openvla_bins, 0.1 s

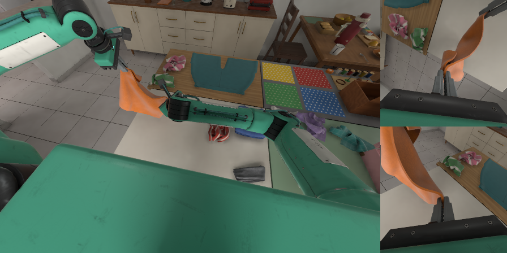R -103 -127 612, -32 -32 89, 74 -68 2, 3. L -269 -240 517, 5 14 99, -3 99 -14, 4. Base. Head 12 58. Camera 1501, 0 -53 -85

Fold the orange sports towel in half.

131 130 123 123 131 120 0 128 133 129 125 137 129 0 128 128 128 128 128
